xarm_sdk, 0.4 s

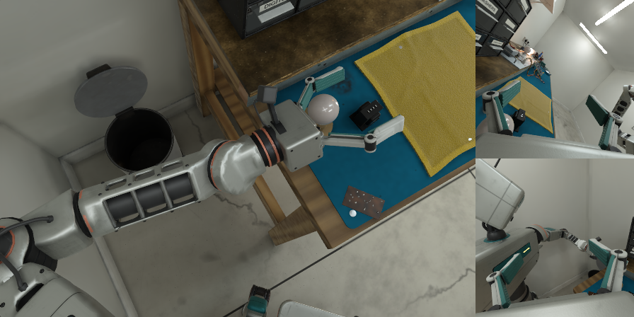R 379 -92 1268, -34 94 -7, 94 34 7, 144. L 604 171 1059, 68 -73 7, -66 -57 49, 144. Camera 281 321 1602, 27 5 -96, 28 -96 3
right.set_servo_cartesian([378.7, -91.9, 1268.0, 134.6, -84.2, 155.2])
right.set_gripper_position(849)
left.set_servo_cartesian([604.0, 171.3, 1059.3, 81.3, -60.5, 50.6])
left.set_gripper_position(850)

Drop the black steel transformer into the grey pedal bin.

right.set_servo_cartesian([378.8, -91.8, 1268.0, 134.7, -84.2, 155.1])
left.set_servo_cartesian([612.5, 188.8, 1046.4, 84.0, -59.6, 51.2])
